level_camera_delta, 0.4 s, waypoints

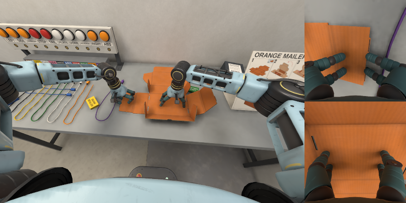R 119 486 359, 0 100 1, -100 0 7, 112, tips 19 -66 131, 19 65 131, -19 65 131, -19 -67 131. L -156 500 376, 20 98 -1, -98 20 6, 38, tips 19 27 112, 19 -26 111, -19 -27 111, -19 27 112. Base. Head 4 53. Camera 501, 0 80 60, 100 0 0

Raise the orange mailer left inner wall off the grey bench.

R501512500499500502493t500507502i500495502m500498501r500507502 L535485498500500500499t500499499i500500500m500500500r500499499 E500500
